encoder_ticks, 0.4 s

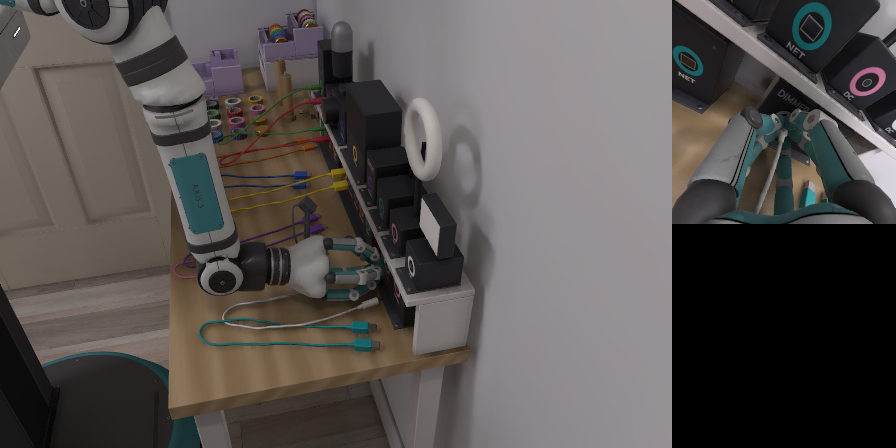R joints 29 87 88 -30 -74 111, 678 -208 55, 98 0 -21, -7 -95 -31, 5, tips 0 -10 143, 9 -2 143, 5 8 144, -6 10 145, -11 -4 144. Torso joints 820. Base. Camera 470 -896 682, 16 78 -60, 98 -22 -2
2378,3037,3053,1712,1210,3309,5,0,-10,143,9,-2,143,5,8,144,-6,10,145,-11,-4,144,820,0,0,2048

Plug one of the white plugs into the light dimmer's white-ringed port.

2379,3034,3058,1711,1205,3306,0,0,-11,143,8,-2,143,5,7,144,-6,9,145,-10,-4,144,820,0,0,2048
